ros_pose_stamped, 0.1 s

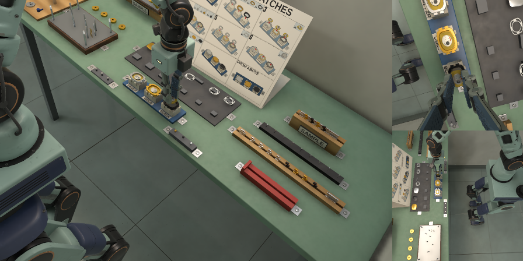R 445 -72 899, 4 1 -100, 100 0 4, 17. Base. Camera -71 -538 1616, 51 36 -78, 67 -73 11
pose: {position: {x: 0.4454, y: -0.0720, z: 0.8987}, orientation: {x: 0.707, y: 0.707, z: 0.019, w: 0.010}}
gripper: {position: 0.0170}
base: {forward: 0.0000, left: 0.0000, turn_left: 0.000}

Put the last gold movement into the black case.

pose: {position: {x: 0.4455, y: -0.0720, z: 0.8957}, orientation: {x: 0.707, y: 0.707, z: 0.019, w: 0.010}}
gripper: {position: 0.0132}
base: {forward: -0.0002, left: 0.0000, turn_left: 0.000}
